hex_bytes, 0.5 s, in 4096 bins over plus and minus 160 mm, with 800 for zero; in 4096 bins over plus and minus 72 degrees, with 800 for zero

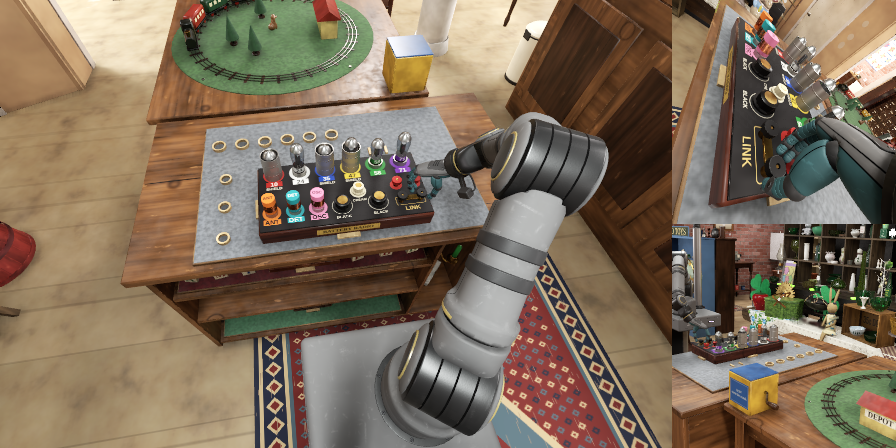R 215 637 525, 1 100 1, -84 0 54, 32, tips 12 17 105, 18 62 106, 3 61 106. Base. Head -9 56. Camera 726, 0 83 56, 100 0 0

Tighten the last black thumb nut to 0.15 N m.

8017F2805801800350CB68038377F4800769801800776801800800800800800
